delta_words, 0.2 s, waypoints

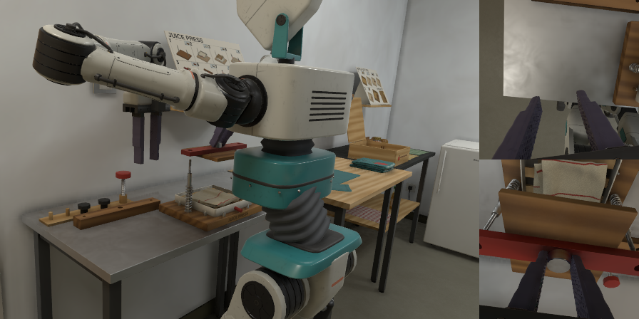R -56 204 1198, -40 85 34, -64 0 -77, 33. L -226 213 939, 0 100 0, 43 0 90, 50. Base. Camera 450, 2 21 98, 100 -7 0

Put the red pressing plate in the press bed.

R up 2 tipaway 0 close 33 L right 0 B500500500
